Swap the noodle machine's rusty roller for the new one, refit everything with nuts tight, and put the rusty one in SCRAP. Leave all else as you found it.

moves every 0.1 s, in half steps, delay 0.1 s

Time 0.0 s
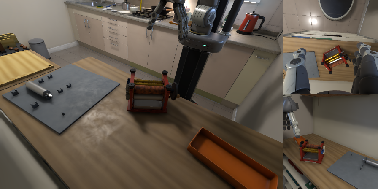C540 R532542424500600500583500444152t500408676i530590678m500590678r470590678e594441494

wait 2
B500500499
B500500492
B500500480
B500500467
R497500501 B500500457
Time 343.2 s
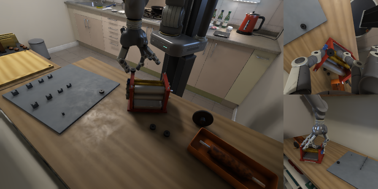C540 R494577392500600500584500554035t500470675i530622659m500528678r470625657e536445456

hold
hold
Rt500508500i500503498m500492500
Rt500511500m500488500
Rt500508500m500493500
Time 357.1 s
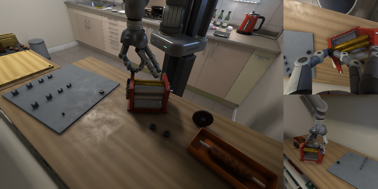C540 R495578392500600500585500447015t500479674i530618663m500518677r470626655e539445454

R499502502500598500500
R499502502500598500500
R499502502500598500500
R499502502500598500500
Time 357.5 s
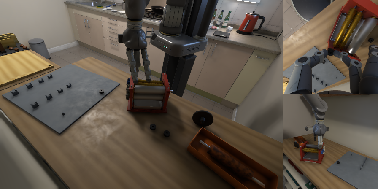C540 R495578392500600500525500403015t500480674i530618663m500518677r470626655e542446452

R499502502500598500500
R499502502500596500500e517504486
R499502502500596500500
R499502502500598500500
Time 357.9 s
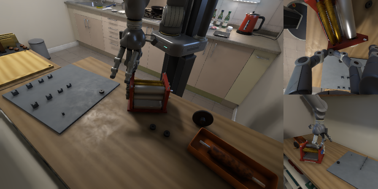C540 R495578392500600500451500413015t500480674i530618663m500518677r470626655e545446450

R499502502500598500500
R501502503500598500500
R501502503500598500500e525508483
R501502503500596500500
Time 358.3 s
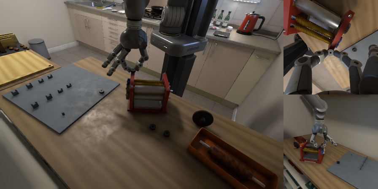C540 R495578392500600500404500471015t500480674i530618663m500518677r470626655e549447447

R501502503500596500500
R501502503500598500500e531512477
R501502503500598500500
R501502503500598500500
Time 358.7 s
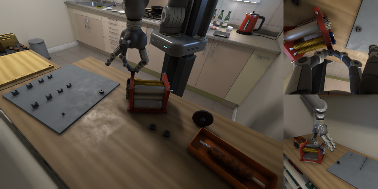C540 R494578392500600500410500545015t500480674i530618663m500518677r470626655e555449443

R501502503500596500500
R500502500500596500500e545528464
R500502500502598501500
R500502500502596501500
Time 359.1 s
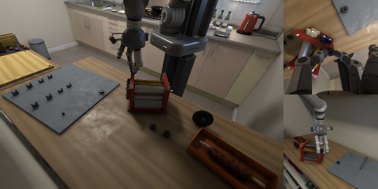C540 R494578392500600499466501594015t500480674i530618663m500518677r470626655e564454437

R500502500500590500500
R500502500500580500500
R500502500500562500500
R500502500500542500500
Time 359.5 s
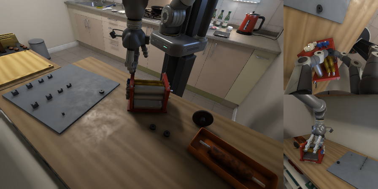C540 R495578392500600500534500594015t500480674i530618663m500518677r470626655e574462428

R500502500500520500500
hold
hold
Rt500519492i500506495m500470485
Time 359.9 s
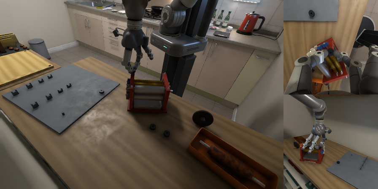C540 R495578392499600500552500585015t500480674i530618663m500518677r470626655e577464426

Rt500507498i500502498m500489496
Rt500499500i500499501m500501500
Rt500498500m500502500
Rt500497500m500502500
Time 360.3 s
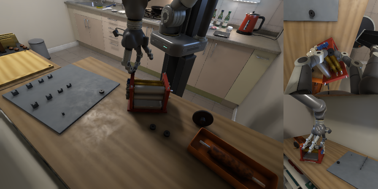C540 R495578392500600500552500586019t500478675i530619661m500520677r470626655e577464426

Rt500496500m500503500
Rt500493500i500503498m500506500r500499501
Rt500493501i500505496m500506501
Rt500496501i500505495
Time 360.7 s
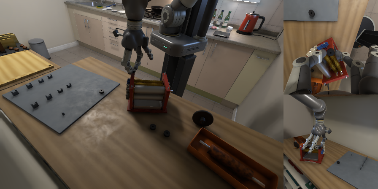C540 R495578392500600500552500586029t500473675i530619662m500525677r470626656e577465426

hold
R499500502500498500500i500502498
R499500502500486500500i500503497
R500498500500468500500i500503497
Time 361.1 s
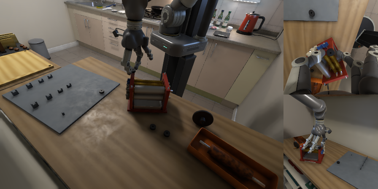C540 R495578392500600500550500587034t500470676i530620661m500527678r470625656e577464426

R500498500500444500500i500503497
R500498500501426498500i500503497
R499498502500412500500i500503497
R497498501500404500500
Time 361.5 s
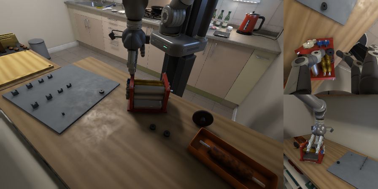C540 R495578392500600500504500600034t500470676i530618663m500528678r470625656e571459431

R500498500500404500500i500503497
R501500498500404500500
R500500500500402500500i500505496
R499498502500402500500
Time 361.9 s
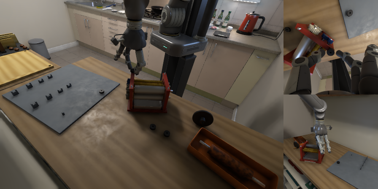C540 R495578392500600500434500575034t500470676i530616665m500528678r470625656e561452439

R499500502500404500500
R500500500500404500500i500505496
R503500499500402500500i500505496
R500500500500402500500e478494514
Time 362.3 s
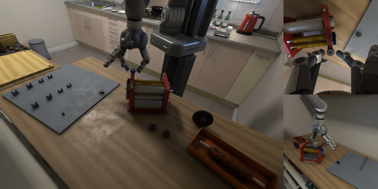C540 R495578392499600500400499509034t500470676i530622660m500528678r470625656e552448445

R499500502501404498500
R500500500501404498500i500502498
R500498500500402500500
R500498500500402500500
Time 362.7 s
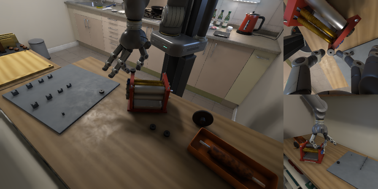C540 R495578392500600500422500437034t500470676i530623659m500528678r470625656e547447448

R499500502500404500500
R500500500500404500500e490498507
R500500500500402500500
R500500500500402500500
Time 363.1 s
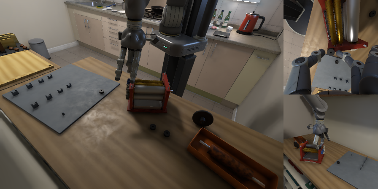C540 R495577392500600500487500401034t500470676i530623659m500528678r470625656e544446451

R499500502500402500500
R499500502500402500500
R500500500500404500500
R500500500500404500500
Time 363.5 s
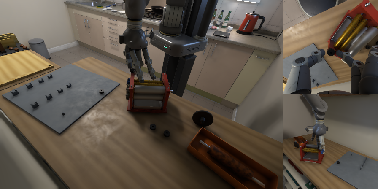C540 R495578392500600500560500420034t500470676i530623659m500528678r470625656e541446453

R500500500500402500500
R500500500500402500500e493500501
R500498500500402500500
R500500500502404501500
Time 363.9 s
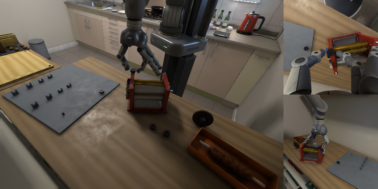C540 R495578392500600500599500483034t500470676i530623659m500528678r470625656e538445454

R498500499502410501500
R500500500500418500500
R500502500500438500500
R500502500500460500500
